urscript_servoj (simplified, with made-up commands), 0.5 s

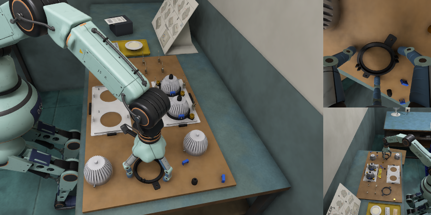R joints 43 50 63 8 60 -59, 447 -435 27, 0 0 -100, 98 21 0, 107, tips 0 -62 146, 53 31 147, -53 30 146. Torso joints 206. Base. Camera 377 -807 637, 19 70 -69, 98 -22 4
servoj([0.7460, 0.8643, 1.1071, 0.1432, 1.0464, -1.0259])
rq_move(64)
set_thumb([0.000, -0.062, 0.146])
set_index([0.053, 0.031, 0.147])
set_middle([-0.053, 0.030, 0.146])
set_torso([0.206])
set_base([0.000, 0.000, 0.0000])

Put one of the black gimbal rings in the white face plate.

servoj([0.7460, 0.8662, 1.1064, 0.1432, 1.0455, -1.0259])
rq_move(93)
set_thumb([0.000, -0.054, 0.146])
set_index([0.045, 0.026, 0.146])
set_middle([-0.045, 0.026, 0.146])
